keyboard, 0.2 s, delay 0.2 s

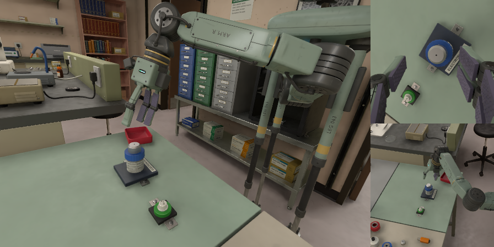R -118 170 453, -31 94 -15, 35 25 90, 67. Camera 333, 2 36 93, 100 -6 0

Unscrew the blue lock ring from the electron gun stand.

> a2 f8 s2 k3 e20 l6
